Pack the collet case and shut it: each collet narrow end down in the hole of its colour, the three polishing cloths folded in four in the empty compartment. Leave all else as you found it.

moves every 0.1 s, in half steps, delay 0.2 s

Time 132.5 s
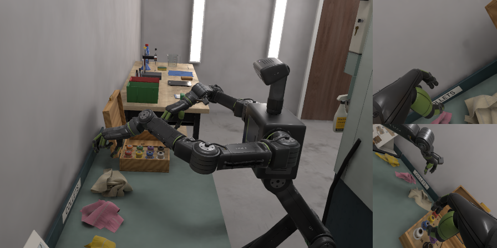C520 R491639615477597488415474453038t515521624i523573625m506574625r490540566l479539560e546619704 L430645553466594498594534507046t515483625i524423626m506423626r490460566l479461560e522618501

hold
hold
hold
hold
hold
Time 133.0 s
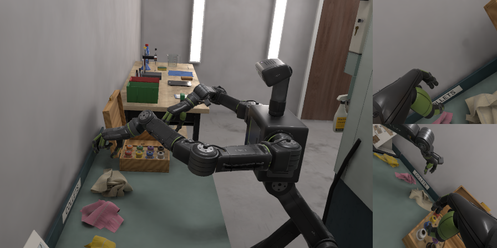C520 R491640615477597488415474455038t515521624i523573625m506574625r490540566l479539560e548619702 L429645554466594498594534505046t515483625i524423626m506423626r490460566l479461560e522618499

L512506499500502496500t500493500i500506500m500505500
L519518510501504489500
L527528521500506484500i500506500m500506500
L534534525500508479500i500502499m500502499
L541544529500510475500t501494499i500503499m500503499r500500498l500499498
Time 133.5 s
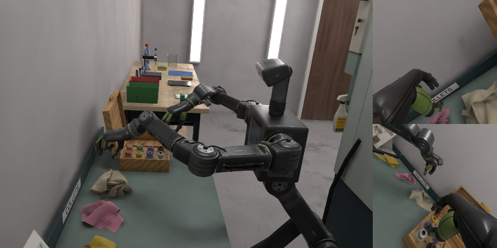C520 R492640614477597488415474455038t515521624i523573625m506574625r490540566l479539560e548619701 L433649556473596499596527503034t515477625i524429626m506428626r490460566l479461560e522619499

L546550532502510471500t500498500i500502500r499500500l500499500
L546556532502510471500t500495499i500503500m500503500r500500498l500500498
L541560529501510473500t500502500i500500501m500500501r500500502l500500501
L533564523500506484500i500499500
L526566514
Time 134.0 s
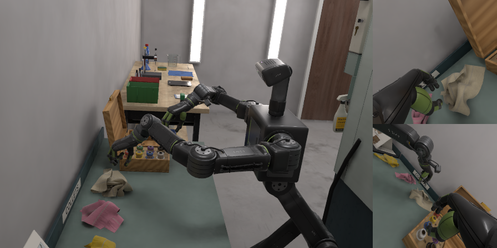C520 R492640614477597488415474455038t515521624i523573625m506574625r490540566l479539560e548619701 L445663564497600501600503493026t515473624i524432625m506431625r490460564l479461558e521623503

L520558509
L513546505
L510534503
L508522502
hold
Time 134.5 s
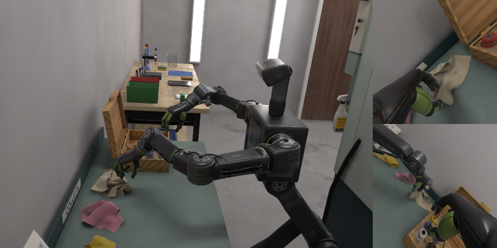C520 R492640614477597488415474455038t515521624i523573625m506574625r490540566l479539560e548619701 L450677567500600500600500493030t515476624i524431625m506430626r490460566l478461559e521629503

hold
hold
hold
L497494489502506505500t500496500i500504500m500506499
L490490481502514513500
L486488472503520520500t500496500i500504500m500505500
